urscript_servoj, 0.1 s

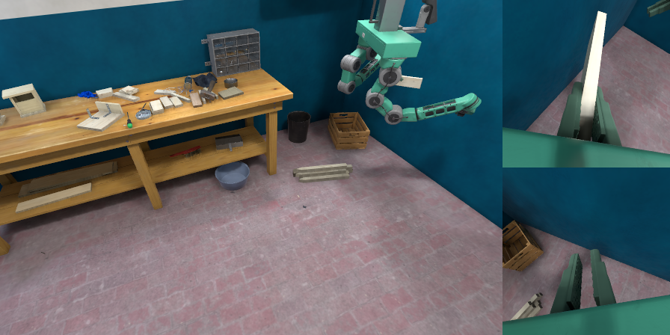R joints 19 -17 58 75 92 -122 159, 510 -218 731, 38 67 -64, 87 -49 1, 15. L joints 34 -67 53 132 90 -115 160, 317 221 782, 63 -53 -58, -64 -77 0, 14. Torso joints 25. Base. Camera -702 -1816 1604, -7 77 -64, 100 5 -5
servoj([0.3289, -0.2937, 1.0044, 1.3153, 1.6031, -2.1355, 2.7708]) # right
rq_move(218) # right
servoj([0.5947, -1.1670, 0.9294, 2.2966, 1.5786, -2.0150, 2.7919]) # left
rq_move(221) # left
set_torso([0.025])
set_base([0.000, 0.000, 0.0000])

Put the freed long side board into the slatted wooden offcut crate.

servoj([0.3302, -0.3116, 1.0458, 1.2925, 1.6044, -2.1377, 2.7716]) # right
servoj([0.6535, -1.1706, 0.8735, 2.3347, 1.5728, -2.0312, 2.7913]) # left
rq_move(255) # left
set_torso([0.020])
